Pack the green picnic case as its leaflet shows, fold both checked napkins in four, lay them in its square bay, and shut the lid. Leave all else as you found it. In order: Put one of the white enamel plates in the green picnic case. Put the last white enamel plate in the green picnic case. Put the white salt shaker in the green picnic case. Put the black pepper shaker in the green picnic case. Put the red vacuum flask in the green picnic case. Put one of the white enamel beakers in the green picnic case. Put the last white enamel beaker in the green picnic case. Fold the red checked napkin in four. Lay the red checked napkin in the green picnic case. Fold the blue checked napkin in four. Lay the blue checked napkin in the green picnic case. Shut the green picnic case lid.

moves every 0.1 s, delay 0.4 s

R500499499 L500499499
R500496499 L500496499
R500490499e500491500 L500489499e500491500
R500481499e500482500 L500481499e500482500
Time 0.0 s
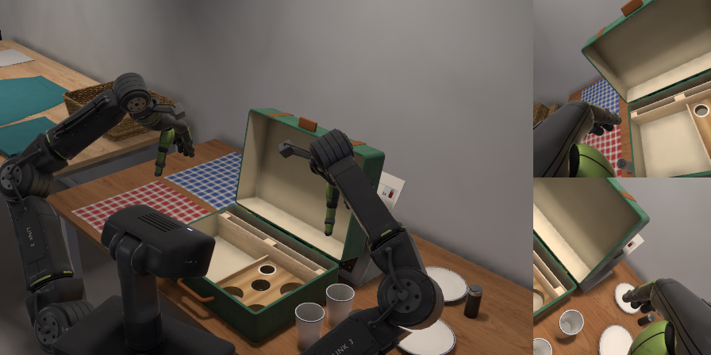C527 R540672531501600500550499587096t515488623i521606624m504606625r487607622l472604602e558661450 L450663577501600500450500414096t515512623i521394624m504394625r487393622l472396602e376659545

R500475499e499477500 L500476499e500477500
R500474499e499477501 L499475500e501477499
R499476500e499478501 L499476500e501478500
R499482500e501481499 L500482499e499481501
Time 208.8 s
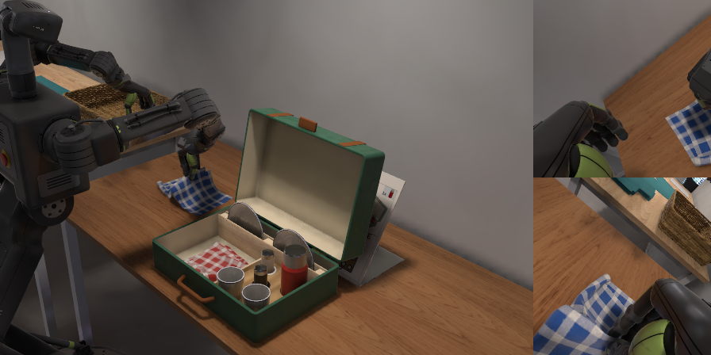C527 R441738711500600500430500572000t516534624i521548625m503547625r488547622l472549609e457652631 L402698730501600501425501434050t515486624i521421625m504420625r487420622l472418609e313648746

R502480497
R500490498
hold
hold
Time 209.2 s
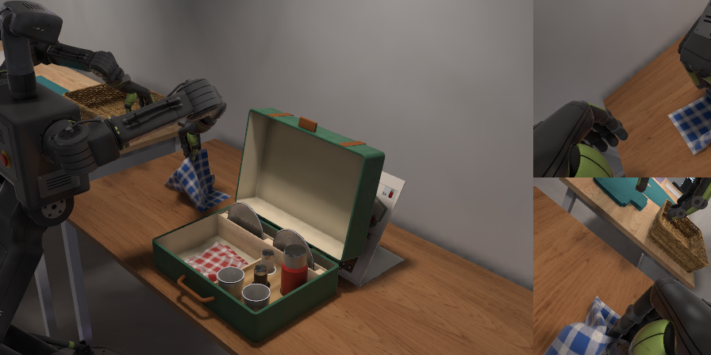C527 R442723710500600500430500572000t516534624i521548625m503547625r488547622l472549609e459643625 L402698730500600501425501434050t515486624i521421625m504420625r487420622l472418609e313648746

R500499498
hold
hold
hold
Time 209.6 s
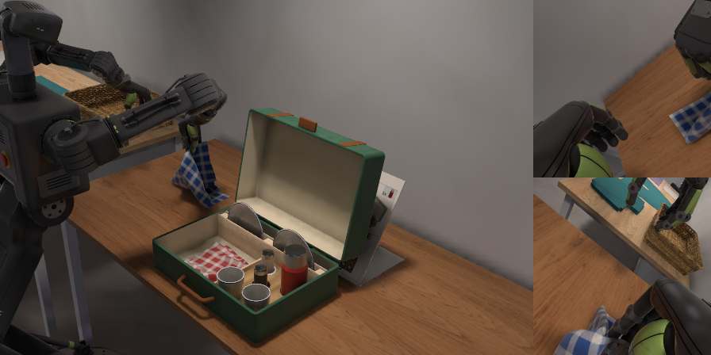C527 R443715709500600500431500572000t516534624i521548625m503547625r488547622l472549609e458640624 L402698730501600501425501433050t515486624i521421625m504420625r487420622l472418609e313648746

hold
hold
hold
hold
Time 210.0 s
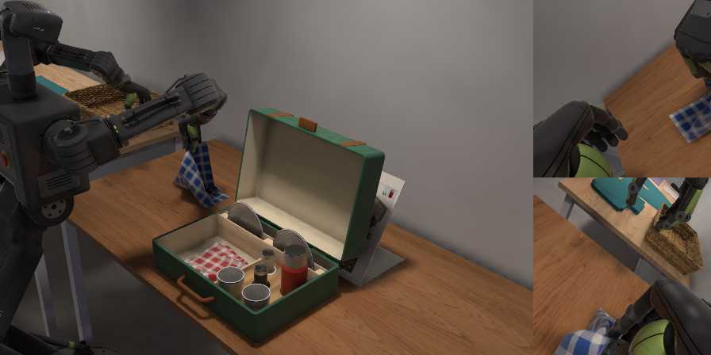C527 R443715709499600500430500572000t516534624i521548625m503547625r488547622l472549609e458640624 L402698730501600501425501434050t515486624i521421625m504420625r487420622l472418609e313648746

hold
hold
hold
hold
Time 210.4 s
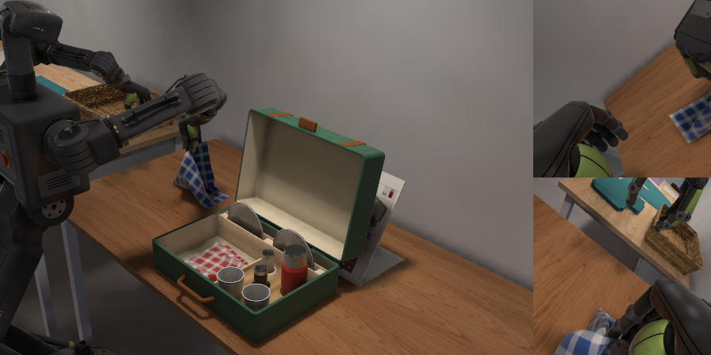C527 R443715709500600500430500572000t516534624i521548625m503547625r488547622l472549609e458640624 L402698730501600501425501434050t515486624i521421625m504420625r487420622l472418609e313648746

hold
hold
hold
R495501495500499500500
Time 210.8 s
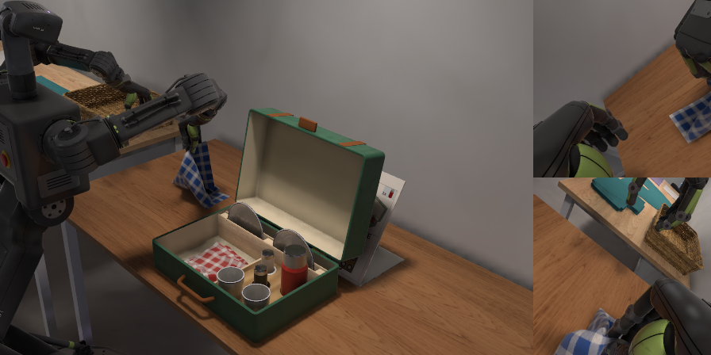C527 R443715709500600500430500572000t516534624i521548625m503547625r488547622l472549609e458640624 L402698730501600501425501434050t515486624i521421625m504420625r487420622l472418609e313648746

R489504489
R481507482500498499500
R475510476500497499500
R471514474500497500500
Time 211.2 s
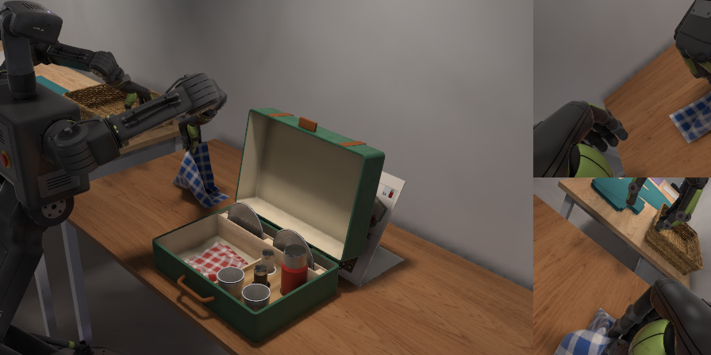C527 R443715709500600500430500572000t516534624i521548625m503547625r488547622l472549609e458640624 L402698730501600501425501434050t515486624i521421625m504420625r487420622l472418609e313648746

R471518474500497500500
R474521476
R477525478500498500500
R478528480
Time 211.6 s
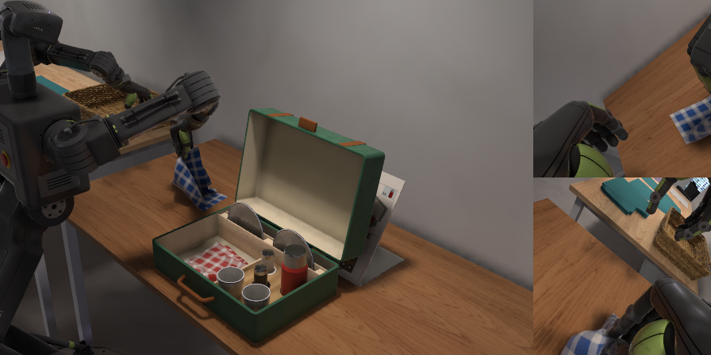C527 R436719703500600500428501570000t516534624i521548625m503547625r488547622l472549609e459637621 L402698730500600501425501434050t515486624i521421625m504420625r487420622l472418609e313648746

R479528481500498500500
R480528482500498500500
R483526484
R485524486501498500500
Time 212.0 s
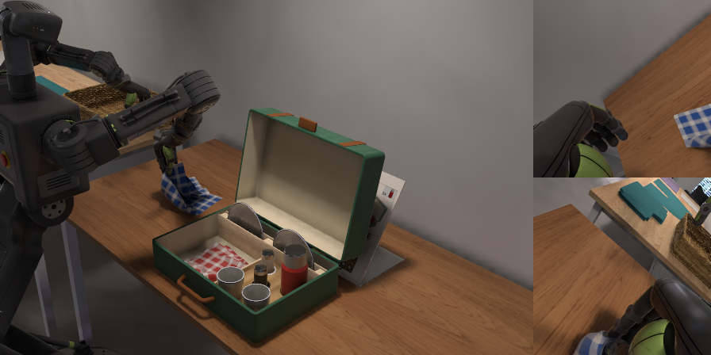C527 R425727694501600500426501568000t516534624i521548625m503547625r488547622l472549609e460637620 L402698730501600501425501433050t515486624i521421625m504420625r487420622l472418609e313648746

R487521488
R491515491
R494510493
hold
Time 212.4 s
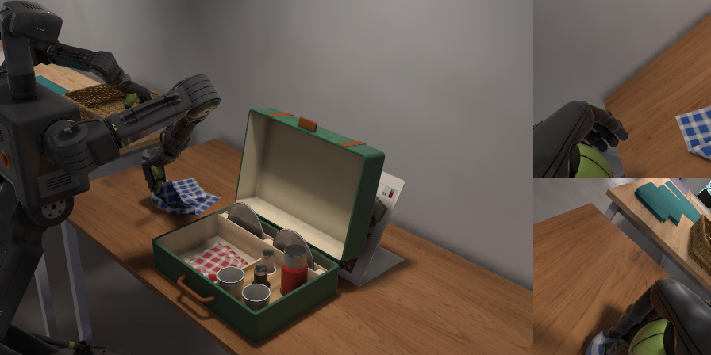C527 R417740687501600500424501566000t516534624i521548625m503547625r488547622l472549609e459641623 L402698730500600501425501434050t515486624i521421625m504420625r487420622l472418609e313648746

hold
hold
hold
hold
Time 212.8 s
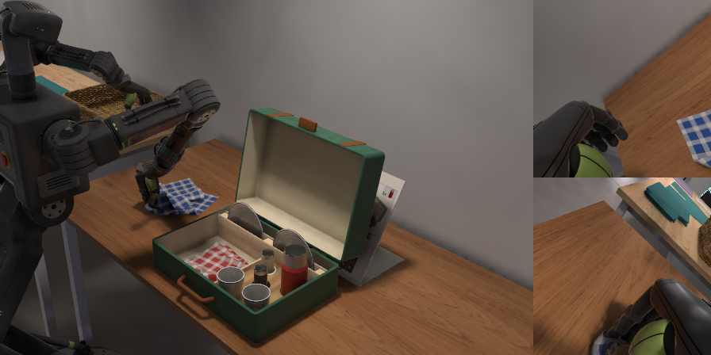C527 R412748682501600500423500564000t516534624i521548625m503547625r488547622l472549609e459645626 L402698730500600501425501434050t515486624i521421625m504420625r487420622l472418609e313648746

Rt501517494
Rt500509497i500499499m501504500r499508501l498507501
Rt500493500i500518503m500519502r498524503l497519502
Rt499482500i500528501m500527500r499532501l500530500
Rt499479501i499526500m500527500r501520498
Ri500515498m501514499
Rm501506499r501504498l502505499
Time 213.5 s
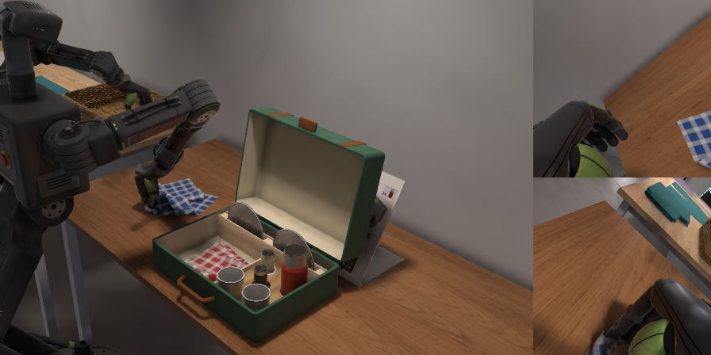C527 R412749682501600500423500564000t516534624i521548625m503547625r488547622l472549609e459645626 L402698730501600501425501434050t515486624i521421625m504420625r487420622l472418609e313648746

hold
Ri500501500m500501500
hold
hold
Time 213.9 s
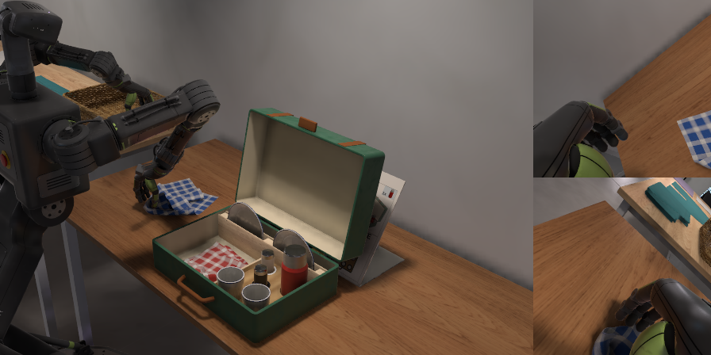C527 R412749682501600500423500564043t515517624i521575626m504577626r487577622l471579610e459645626 L402698730501600501425501434050t515486624i521421625m504420625r487420622l472418609e313648746

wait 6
R500494498
R500487499
R499477501501501501500
R499470504502503502500
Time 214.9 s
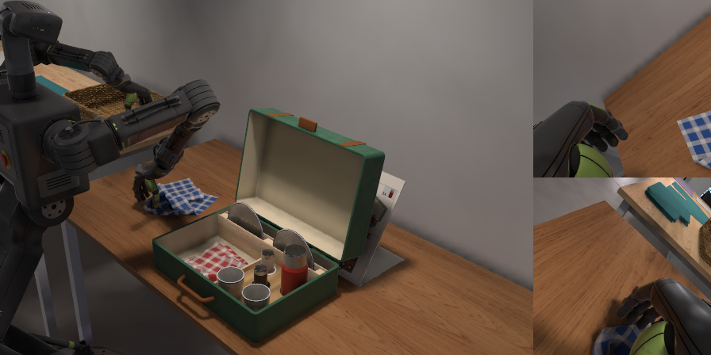C527 R412749682501600500423500564050t515514624i521579625m504580625r488580621l473582609e459645626 L402698730501600501425501434050t515486624i521421625m504420625r487420622l472418609e313648746

R499466511505508505500
R500465520508513508500
R505467528511520510500
R511469532513526511500
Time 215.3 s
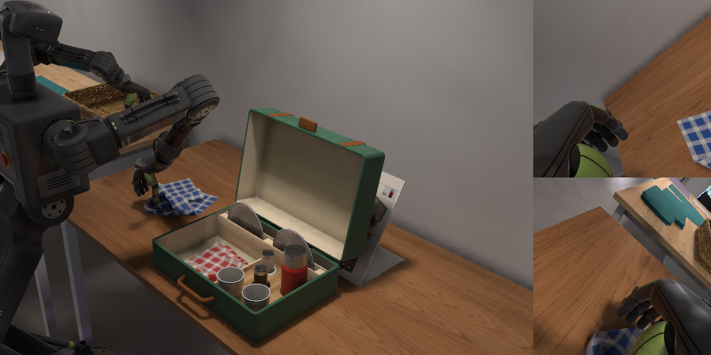C527 R411742683500600501424499565050t515514624i521579625m504580625r488580621l473582609e459641624 L402698730501600501425501434050t515486624i521421625m504420625r487420622l472418609e313648746

R519471531512529510500
R526474526510530508500 L501500498
R534479518507532506500e494481498 L504505497500501500500
R540484510503533504500e489476503 L509512496500503500500
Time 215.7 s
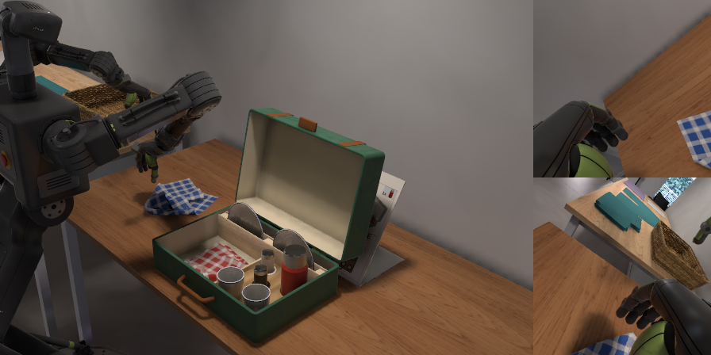C527 R412729691491599513438485577050t515514624i521579625m504580625r488580621l473582609e461637618 L402698730501600501425501434050t515486624i521421625m504420625r487420622l472418609e313648746

R543490501498533503500e489477501 L517522495500505500500
R544496491494532502500e491481499 L524532494500506500500
R542502480489531502500e490481498 L529537493500507500500
R538506471486529502500e489481499 L531539492500508500500
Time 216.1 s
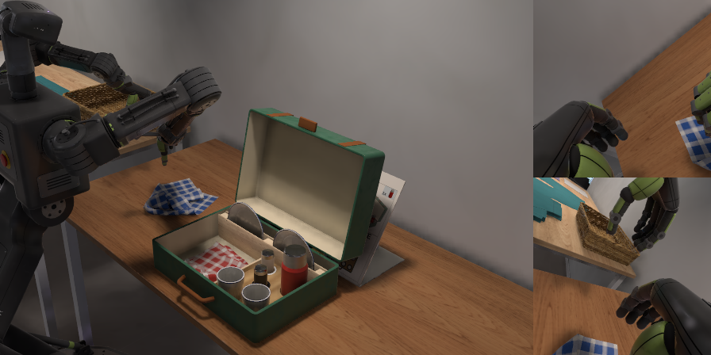C527 R425717704490594533487466593050t515514624i521579625m504580625r488580621l473582609e461633614 L403700730500600501425501434050t515486624i521421625m504420625r487420622l472418609e314648746

R529509465483525503500e490483498 L530540491500508500500
R521509463482521503500e491485499 L529540492500507500500
R512508470485514503500e493490500 L526538494500506499500
R505505479490508502500e496495500 L523536495500504499500
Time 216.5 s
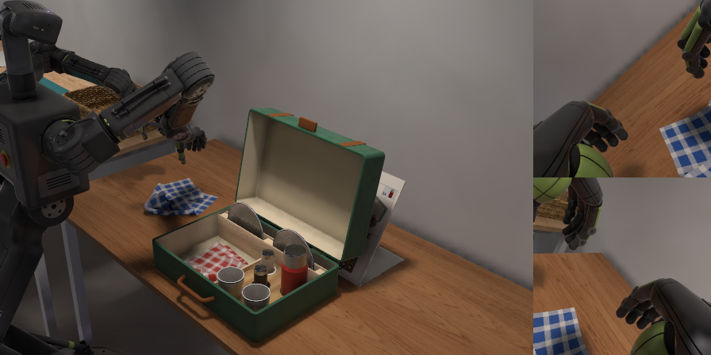C527 R444717699500597525532476592050t515514624i521579625m504580625r488580621l473582609e457624614 L414714727500600500419500442050t515486624i521421625m504420625r487420622l472418609e323653747

R502502489e498498501 L520533497
R500500496498501500500e499499502 L516530498
L511522499
L507514499
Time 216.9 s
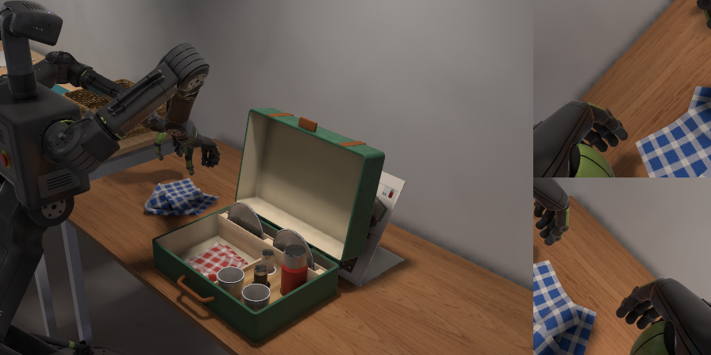C527 R452720685500600503557497582050t515514624i521579625m504580625r488580621l473582609e454618612 L426732725499600500413499450050t515486624i521421625m504420625r487420622l472418609e336662746

L503505499
L501501499500501500500
hold
hold
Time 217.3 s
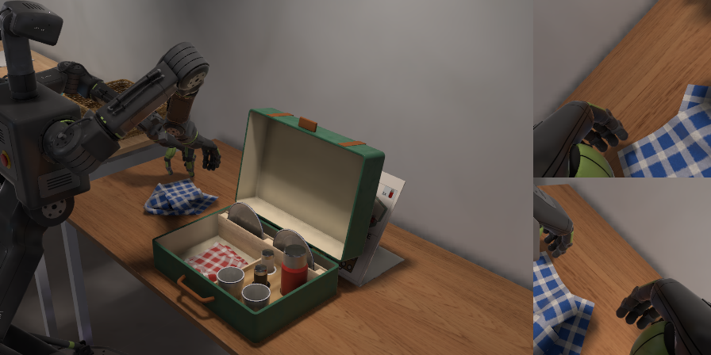C527 R453721683499600500559500581050t515514624i521579625m504580625r488580621l473582609e453618612 L432743724500600499413499451050t515486624i521421625m504420625r487420622l472418609e344669743

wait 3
R499499500 L499498500
hold
hold
L499499499
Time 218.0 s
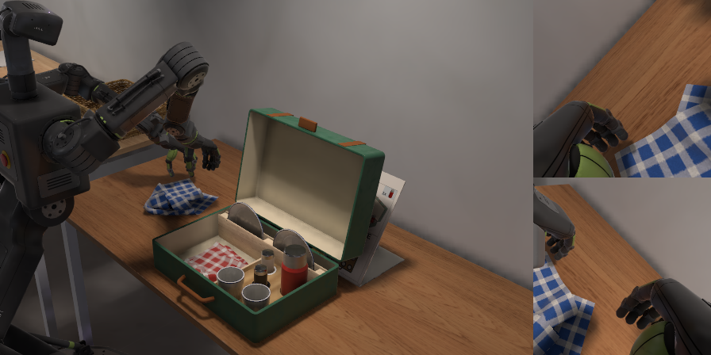C527 R452721683499600500559500581050t515514624i521579625m504580625r488580621l473582609e453618612 L433745724500600499412499452050t515486624i521421625m504420625r487420622l472418609e345670743

hold
L499503499
L499509498
L499515498
L499518498501501500500
L499518498
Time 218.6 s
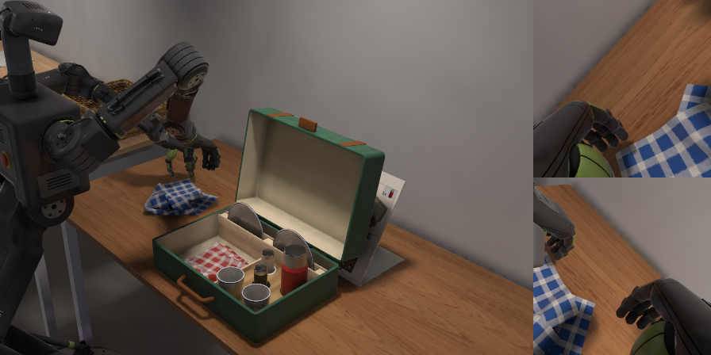C527 R452721684499600500559500581050t515514624i521579625m504580625r488580621l473582609e453618612 L433744724500600499412499452050t515486624i521421625m504420625r487420622l472418609e345670743

L499516498
L499513499
L499507499
L499504499
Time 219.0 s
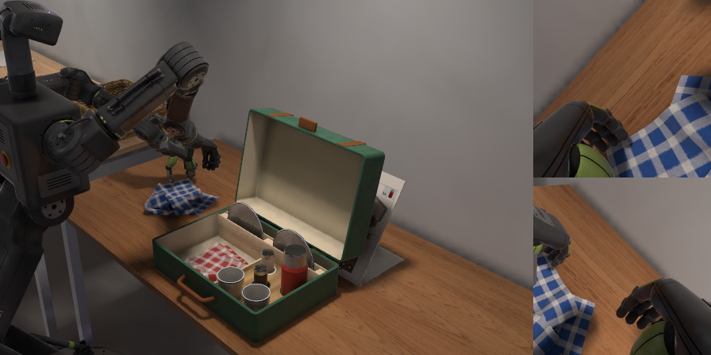C527 R452721684499600500559500581050t515514624i521579625m504580625r488580621l473582609e453618612 L433750724499600500412499452050t515486624i521421625m504420625r487420622l472418609e345674742

L498504499
Lt500500501
Lm500500501
Li500499501
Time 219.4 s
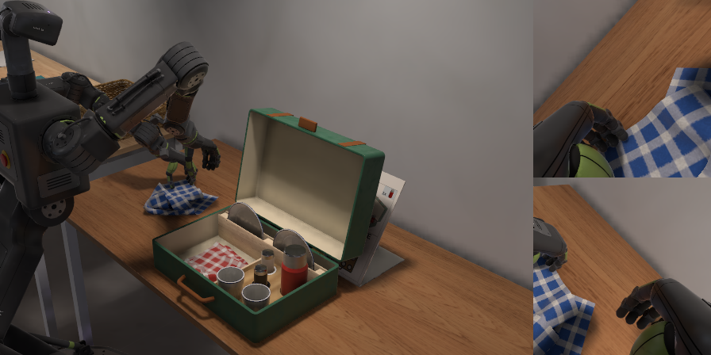C527 R452721684499600500559500581050t515514624i521579625m504580625r488580621l473582609e453618612 L433756723500600500412500453050t515486624i521421625m504421625r487420622l472418609e346678741

hold
Lt500499500
Li500498500
hold
L498504499t500495500i500505500m500505500r500505500l500505500
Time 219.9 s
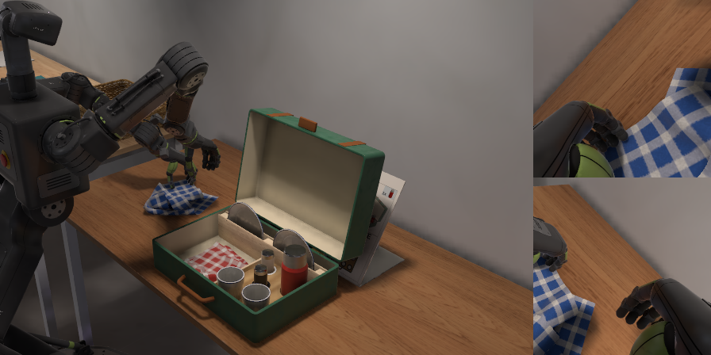C527 R452721684499600500559500581050t515514624i521579625m504580625r488580621l473582609e453618612 L433755723500600500412500452049t515486625i521422626m504421625r487420622l472418609e346678741

hold
L498503499t500495500i500505500m500505500r500505500l500505500
Lt500495500i500506500m500505500r500505500l500505500
Lt500495500i500506500m500505500r500505500l500505500
Lt500495500i500506500m500505500r500505500l500505500
Lt500495500i500506500m500505500r500505500l500505500
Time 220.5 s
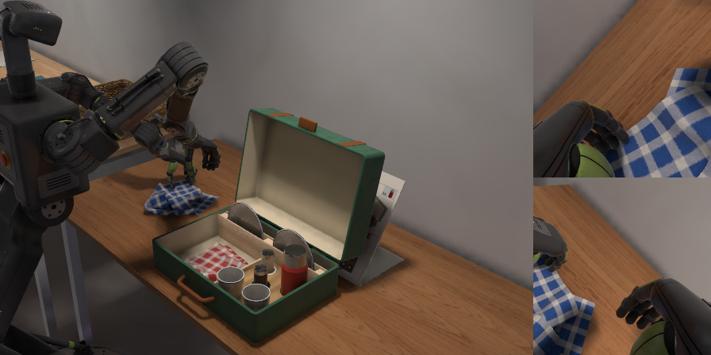C527 R452721684499600500559500581050t515514624i521579625m504580625r488580621l473582609e453618612 L433755723500600500412500453045t515484625i521424626m504425625r487424622l472422609e346678741

Lt500494500i500507500m500505500r500505500l500505500
Lt500494500i500507500m500505500r500505500l500505500
Lt500494500i500507500m500505500r500505500l500505500
Lt500494500i500507500m500505500r500505500l500505500
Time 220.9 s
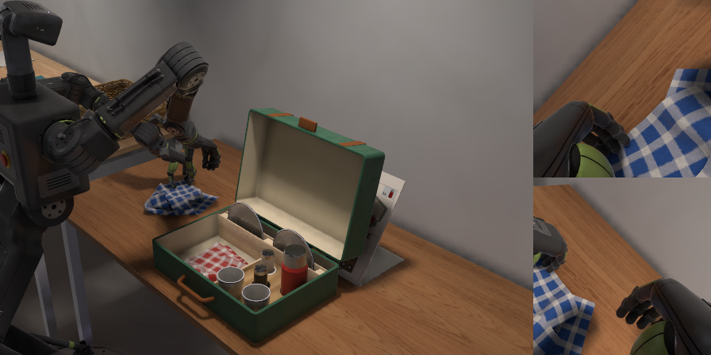C527 R452721684499600500559500581050t515514624i521579625m504580625r488580621l473582609e453618612 L433755723500600500412500453035t515480625i521429626m504430625r487430622l472428609e346678741

Lt500493500i500507500m500506500r500505500l500505500
Lt500494499i500508499m500506499r500505500l500505500
Lt500493499i500508499m500506499r500505500l501505500
Lt500494500i500507500m500505500r500505500l501505500
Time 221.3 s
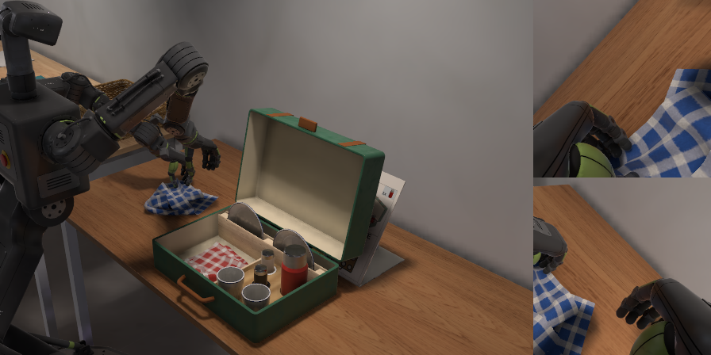C527 R452721684499600500559500581050t515514624i521579625m504580625r488580621l473582609e453618612 L433755723500600500412500453024t515475625i521435626m504436626r487436622l472434609e346678741

Li500506499m500504500r500505500l500505500
Lt500495500i500506499m500505500r500505500l500505500
Lt500493500i500505499m500505500r500505500l500505500
Li500504499m500505500r500506500l500505500
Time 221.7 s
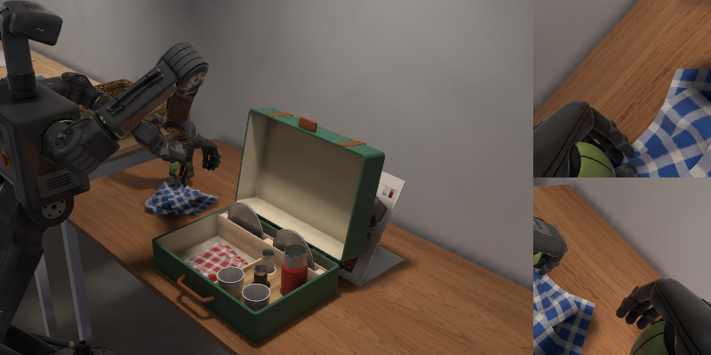C527 R452721684499600500559500581050t515514624i521579625m504580625r488580621l473582609e453618612 L433755723500600500412500453007t515467624i521445626m504444625r487443622l472442609e346678741

Lt501492498m500503499
Lt502485495i499509497m500505498
Lt502478492i499512495m500507496
Lt502477491i498512495
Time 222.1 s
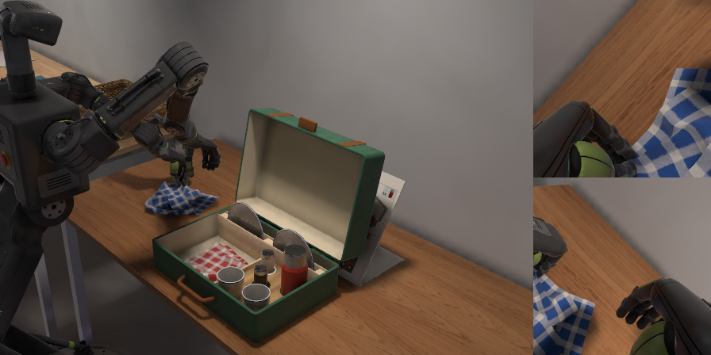C527 R452721684499600500559500581050t515514624i521579625m504580625r488580621l473582609e453618612 L433755723500600500412500453000t514464625i521449626m504448626r487449622l472448609e346678741

Li498512495
hold
L498503499500500500500
hold
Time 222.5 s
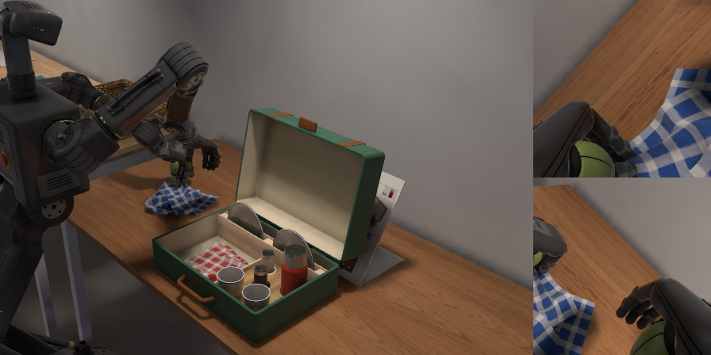C527 R452721684499600500559500581050t515514624i521579625m504580625r488580621l473582609e453618612 L433755723500600500412500453000t515464626i522450626m503449626r487453622l472451609e346678741

L499499499
L499494499
L499489499m502507497
L499484499
L499483499
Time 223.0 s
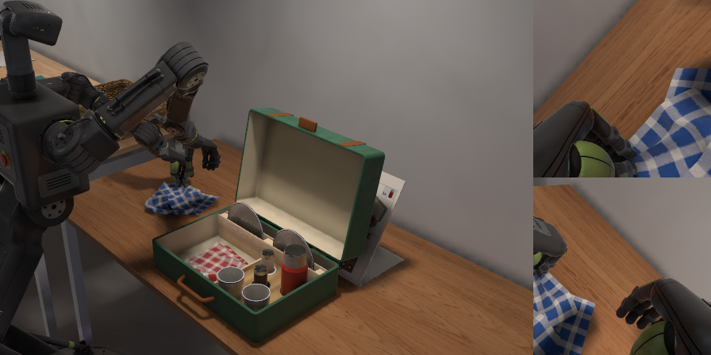C527 R452721684499600500559500581050t515514624i521579625m504580625r488580621l473582609e453618612 L433755723500600500412500453000t515463625i522450625m503449626r487454622l472451609e346678741

L499488499
L499495500
R500500499
hold
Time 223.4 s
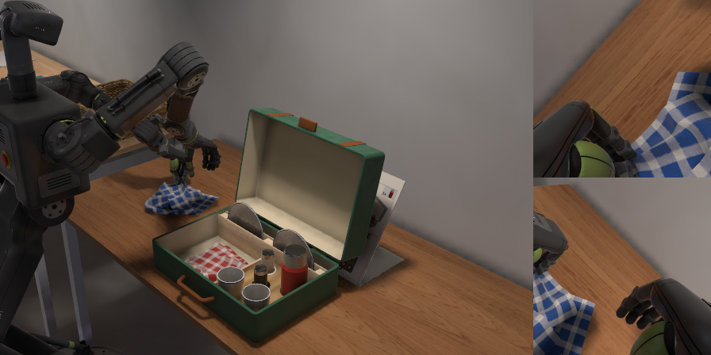C527 R452721684499600500559500581050t515514624i521579625m504580625r488580621l473582609e453618612 L433752723500600500412500453000t515463625i522451625m504449626r487454622l472451609e345676742

L499499499
hold
hold
hold
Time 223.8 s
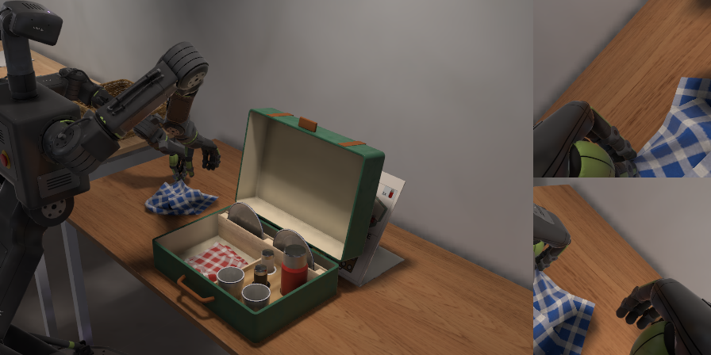C527 R452721684499600500559500581050t515514624i521579625m504580625r488580621l473582609e453618612 L433749723500600500412500453000t515463625i522451625m504449626r487454622l472451609e345674742

hold
hold
hold
hold
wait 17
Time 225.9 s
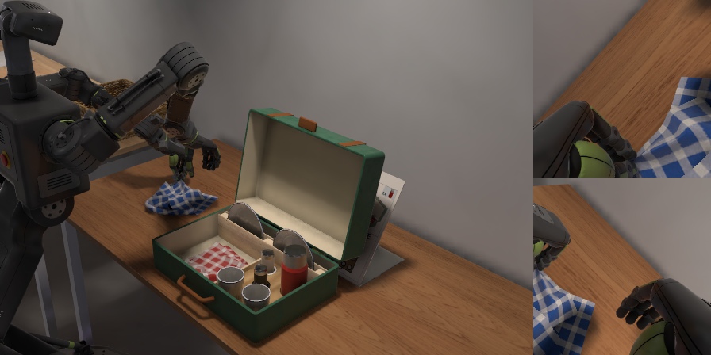C527 R452721684499600500559500581050t515514624i521579625m504580625r488580621l473582609e453618612 L433749723500600500412500453000t515463625i522450625m504449626r487454622l472451609e344674742

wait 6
Lt502478492
hold
hold
hold
hold
R499501503 L496498504500499500500
R499505507e505511506 L491498510500498500500
R498509513e509519508 L485497519500496500500
R499513517500500499500e509524512 L480497526500494500500
R498516520e508527514 L476498529500493500500
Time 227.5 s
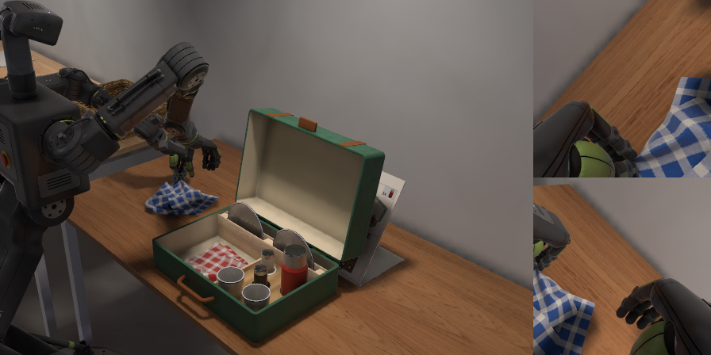C527 R452721684499600500559500581050t515514624i521579625m504580625r488580621l473582609e453618612 L433749723500600500412500453000t515462625i522450626m504449626r487454622l472451609e344674742

R497517520e508529514 L475499530500493500500e475495506
R497517519e507530514 L476501530500493500500e477496504
R497518518e506531513 L477502529500493500500e479498503
R496519516e505532512 L478505527501494500500e481499503
